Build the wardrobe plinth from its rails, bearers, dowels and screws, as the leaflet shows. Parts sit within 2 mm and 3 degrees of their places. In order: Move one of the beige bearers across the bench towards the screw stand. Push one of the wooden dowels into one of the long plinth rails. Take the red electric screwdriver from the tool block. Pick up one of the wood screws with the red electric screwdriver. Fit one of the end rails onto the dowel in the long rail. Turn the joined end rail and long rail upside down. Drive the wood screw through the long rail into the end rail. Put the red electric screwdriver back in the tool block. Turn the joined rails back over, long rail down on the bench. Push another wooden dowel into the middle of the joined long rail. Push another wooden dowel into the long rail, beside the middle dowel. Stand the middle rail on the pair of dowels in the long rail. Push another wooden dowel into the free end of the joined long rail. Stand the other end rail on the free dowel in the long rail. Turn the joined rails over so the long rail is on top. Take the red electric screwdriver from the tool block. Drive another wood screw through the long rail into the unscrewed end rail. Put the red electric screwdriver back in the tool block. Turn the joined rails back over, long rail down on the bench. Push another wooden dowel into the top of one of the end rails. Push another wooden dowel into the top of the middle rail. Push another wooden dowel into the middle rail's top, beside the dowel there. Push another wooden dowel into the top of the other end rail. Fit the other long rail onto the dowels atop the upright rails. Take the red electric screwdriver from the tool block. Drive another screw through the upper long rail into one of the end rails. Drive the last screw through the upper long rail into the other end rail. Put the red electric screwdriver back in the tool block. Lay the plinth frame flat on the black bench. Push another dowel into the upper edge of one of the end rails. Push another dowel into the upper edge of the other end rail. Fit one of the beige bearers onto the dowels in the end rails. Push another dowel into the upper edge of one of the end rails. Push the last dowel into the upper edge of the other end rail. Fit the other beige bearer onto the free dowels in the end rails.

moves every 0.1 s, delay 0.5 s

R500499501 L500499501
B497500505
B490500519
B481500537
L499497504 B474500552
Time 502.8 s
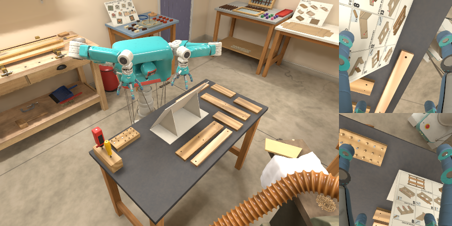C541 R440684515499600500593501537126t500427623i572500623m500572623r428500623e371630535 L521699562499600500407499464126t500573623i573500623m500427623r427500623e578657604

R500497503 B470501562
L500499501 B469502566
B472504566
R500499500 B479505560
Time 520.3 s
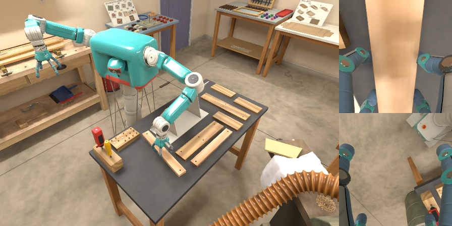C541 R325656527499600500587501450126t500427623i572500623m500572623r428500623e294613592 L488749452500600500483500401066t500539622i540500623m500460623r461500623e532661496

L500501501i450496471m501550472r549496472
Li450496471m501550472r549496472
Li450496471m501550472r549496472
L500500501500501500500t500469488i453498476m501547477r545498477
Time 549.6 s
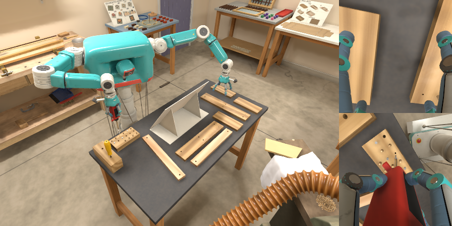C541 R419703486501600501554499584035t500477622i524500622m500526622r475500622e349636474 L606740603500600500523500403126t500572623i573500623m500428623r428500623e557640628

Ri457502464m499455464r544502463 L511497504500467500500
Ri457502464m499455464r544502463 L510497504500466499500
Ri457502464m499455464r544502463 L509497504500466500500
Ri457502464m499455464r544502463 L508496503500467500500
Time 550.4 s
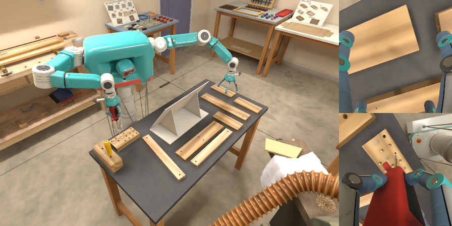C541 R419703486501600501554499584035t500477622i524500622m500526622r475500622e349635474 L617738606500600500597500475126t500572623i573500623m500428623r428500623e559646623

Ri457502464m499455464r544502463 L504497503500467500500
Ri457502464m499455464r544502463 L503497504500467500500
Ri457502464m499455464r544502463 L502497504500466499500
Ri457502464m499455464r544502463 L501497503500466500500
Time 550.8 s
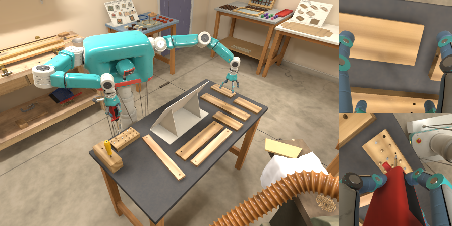C541 R419703486501600501554499584035t500477622i524500622m500526622r475500622e349635474 L620737607500600500598500518126t500572623i573500623m500428623r428500623e559648622

Ri457502464m499455464r544502463 L500496503500467500500
Ri457502464m499455464r544502463 L499497502500467500500
Ri457502464m499455464r544502463 L498496502500466500500
Ri457502464m499455464r544502463 L496496502500466500500
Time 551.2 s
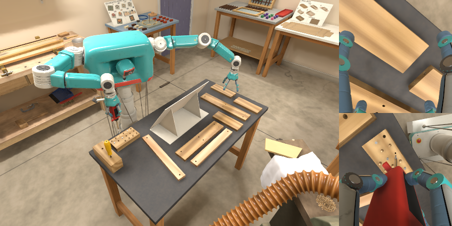C541 R419703486501600501554499584035t500477622i524500622m500526622r475500622e349635474 L622737609500600500573500569126t500572623i573500623m500428623r428500623e559649621

Ri457502464m499455464r544502463 L495496503501467500500
Ri457502464m499455464r544502463 L495497503501467500500
Ri457502464m499455464r544502463 L495497502500467500500
Ri457502464m499455464r544502463 L495497502500467500500
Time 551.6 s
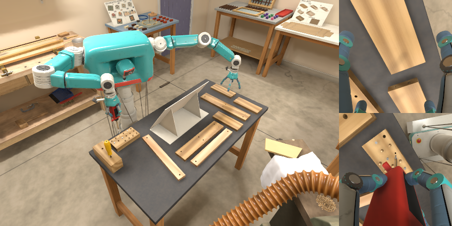C541 R419703486501600501554499584035t500477622i524500622m500526622r475500622e349635474 L622736609500600499536501593126t500572623i573500623m500428623r428500623e559649621

Ri457502464m499455464r544502463 L494497502500469500500
Ri457502464m499455464r544502463 L495497502500475500500
Ri457502464m499455464r544502463 L497497502500481500500
Ri457502464m499455464r544502463 L498498501500490500500
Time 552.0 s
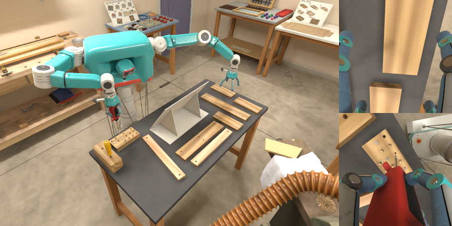C541 R419703486501600501554499584035t500477622i524500622m500526622r475500622e349635474 L620735610500600500486500599126t500572623i573500623m500428623r428500623e559645622

Ri457502464m499455464r544502463 L499499501500497500500
Ri457502464m499455464r544502463 L500499501
Ri457502464m499455463r544502462
Ri457502464m499455463r544502462
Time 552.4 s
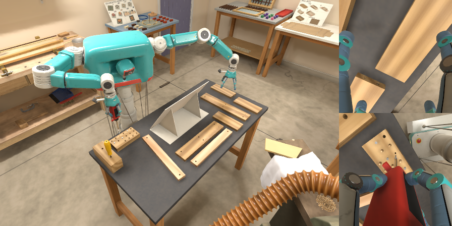C541 R419703486501600501554499584035t500477622i524500622m500526622r475500622e349635474 L618734611500600500445500583126t500572623i573500623m500428623r428500623e558642624

Ri457502464m499455463r544502462 B500500496
Ri457502464m499455463r544502462 B499500490
Ri457502464m499455463r544502462 B499500481
Ri457502464m499455463r544502462 B499500474
Ri457502464m499455463r544502462 L499498500 B498499467
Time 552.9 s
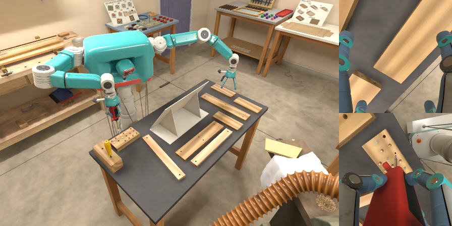C541 R419703486501600501554499584035t500477622i524500622m500526622r475500622e349635474 L618734611500600500442500582126t500572623i573500623m500428623r428500623e558642624

R499498500i457502464m499455463r544502462 L500499499 B497498461
Ri457502464m499455463r544502462 L500499499 B497497455
R499498501i457502464m499455463r544502462 L500499499 B497496449
Ri457502464m499455463r544502462 B497495443
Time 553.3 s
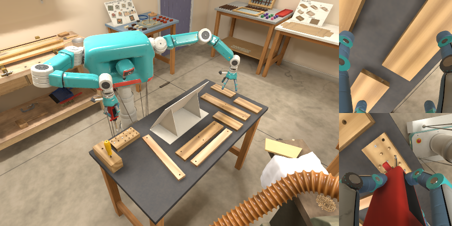C541 R414703487501600501558499582035t500477622i524500622m500526622r475500622e344635478 L619734602500600500446500584126t500572623i573500623m500428623r428500623e560642618

Ri457502464m499455463r544502462 B497493437
Ri457502464m499455463r544502462 B497492432
Ri457502464m499455463r544502462 B496490426
Ri457502464m499455463r544502462 L500499499 B496488421
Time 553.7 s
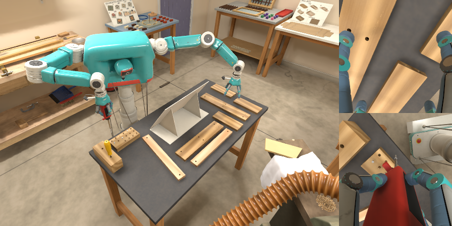C541 R402703489501600501568499574035t500477622i524500622m500526622r475500622e331635489 L620734577500600500458500591126t500572623i573500623m500428623r428500623e564642600

R499498501i457502464m499455463r544502462 L499499500 B496487416
Ri457502464m499455463r544502462 B495484413
Ri457502464m499455463r544502462 B495482410
Ri457502464m499455463r544502462 B496480409
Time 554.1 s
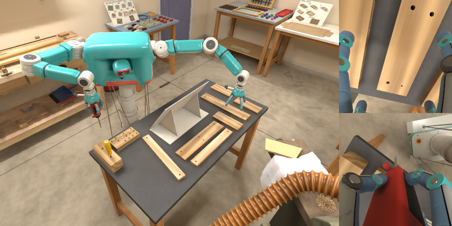C541 R388703494501600501578499562035t500477622i524500622m500526622r475500622e319635503 L617734545500600500473500596126t500572623i573500623m500428623r428500623e565642581

Ri457502464m499455463r544502462 B495478411
Ri457502464m499455463r544502462 B495475414
Ri457502464m499455463r544502462 B495473414
Ri457502464m499455463r544502462 B495470420
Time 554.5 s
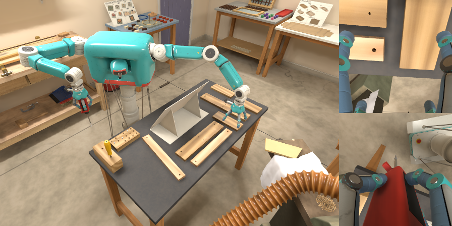C541 R366703506501600501592499539035t500477622i524500622m500526622r475500622e301635535 L601734496500600500498500600126t500572623i573500623m500428623r428500623e559642540

Ri457502464m499455463r544502462 B494467424
Ri457502464m499455463r544502462 B494465425
Ri457502464m499455463r544502462 B494462429
R499498500i457502464m499455463r544502462 B493459434
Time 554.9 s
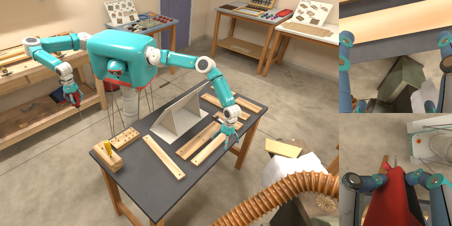C541 R348703522501600500599499514035t500477622i524500622m500526622r475500622e293635567 L572734451500600500525500597126t500572623i573500623m500428623r428500623e544642505

Ri457502464m499455463r544502462 B493458438
Ri457502464m499455463r544502462 L502499502 B493455440
Ri457502464m499455463r544502462 B494453446
Ri457502464m499455463r544502462 B494451448
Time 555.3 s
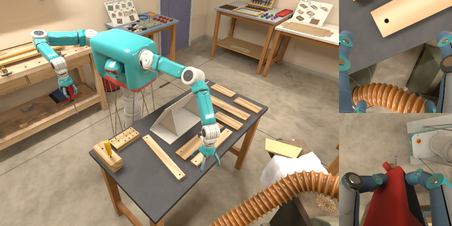C541 R336703538501600500600499492035t500477622i524500622m500526622r475500622e293635594 L539734419500600500546500589126t500572623i573500623m500428623r428500623e523642478

Rt500531480i457502464m499455463r544502462 B496450453
Ri457502464m499455463r544502462 B497449451
Ri457502464m499455463r544502462 B499448457
Ri457502464m499455463r544502462 B501447464
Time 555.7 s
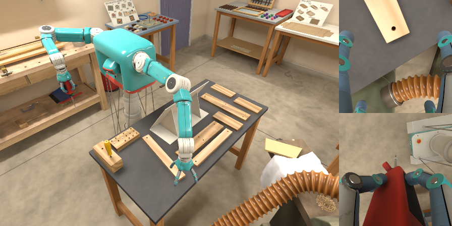C541 R330703550501600500597499477035t500477622i524500622m500526622r475500622e295635610 L514734403500600500558500582126t500572623i573500623m500428623r428500623e509642465

Ri457502464m499455463r544502462 B503446468
Ri457502465m499455463r544502462 L500499501
Ri457502465m499455463r544502462 L501499501 B502444504
R502497499i457502464m499455463r544502462 B494443522
